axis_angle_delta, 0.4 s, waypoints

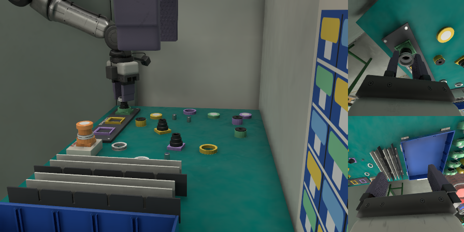R 385 -229 280, 0 0 -100, 0 -100 0, 94. L 157 390 61, 0 0 -100, 76 -65 0, 33. Base. Camera 467 -595 302, -15 95 -29, 99 16 -1

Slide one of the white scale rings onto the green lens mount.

right position: 0.0 0.0 0.0
left position: -0.1 0.0 -0.2; rotation: 0.71 0.70 0.02 0.1; gripper: 2.5
base: 0.0 0.0 0.0
